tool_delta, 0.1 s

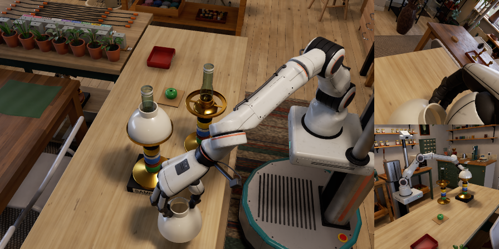R -5 885 540, 1 100 2, -97 1 -26, 50, tips 21 28 176, 34 99 178, 9 100 178, -14 61 80, -31 59 73. Base. Camera 1052, 1 71 71, 100 -2 0

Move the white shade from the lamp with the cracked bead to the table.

R502505548499501500485t501515498i499493499m500493498r500500500l501500501 B500500500
